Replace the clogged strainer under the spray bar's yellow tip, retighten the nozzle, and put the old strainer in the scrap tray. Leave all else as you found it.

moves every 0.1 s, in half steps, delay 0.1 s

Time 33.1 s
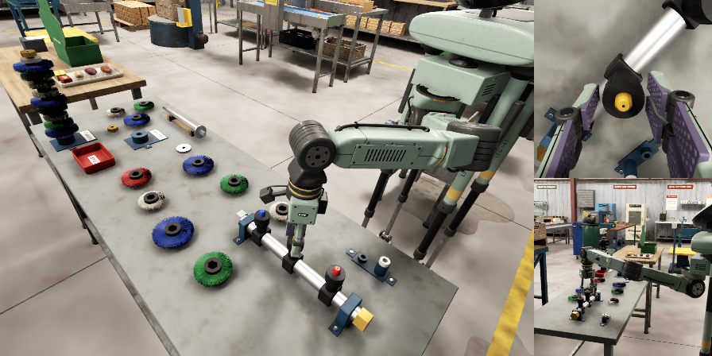C538 R522626355500600500508500600047e609575378

hold
R500502500
hold
R500502500
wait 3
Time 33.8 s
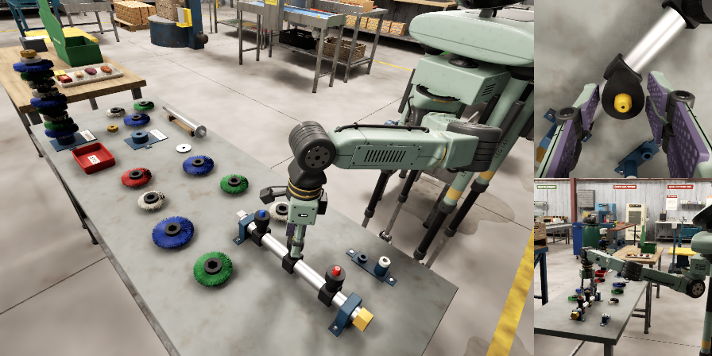C538 R522627355500600500508500600047e609575378

R500500500500544500500
R500500500500592500500e497508497
R500500500500610500500
R500500500500612500500
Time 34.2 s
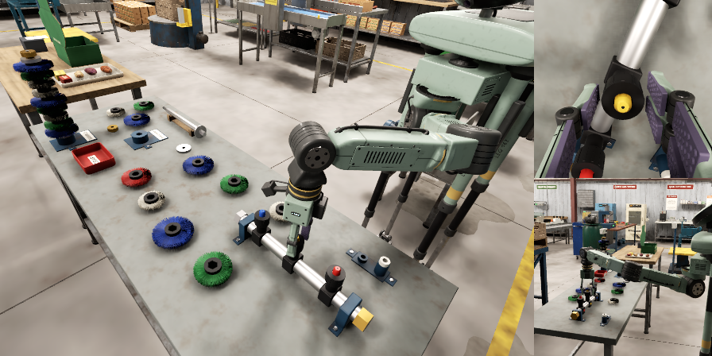C538 R522627355500600500549500587047e609577377

R500500500500612500500e499512497
R501500498500614500500
R500498500500612500500e496506499
R500500500500612500500
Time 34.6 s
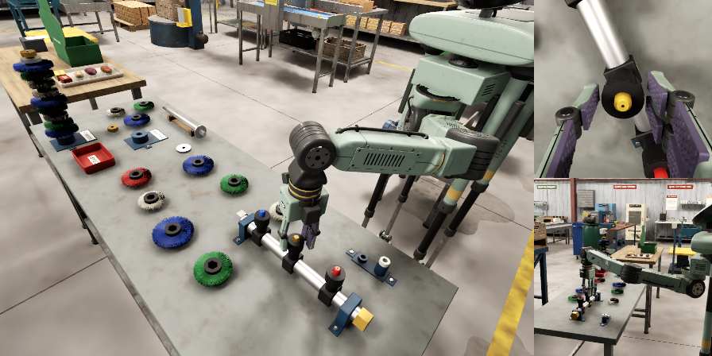C538 R522627355500600500599500514047e608580377

R500502500498614499500
R500502500500614500500e501510498
R500500500500612500500
R500498500500612500500e498504499
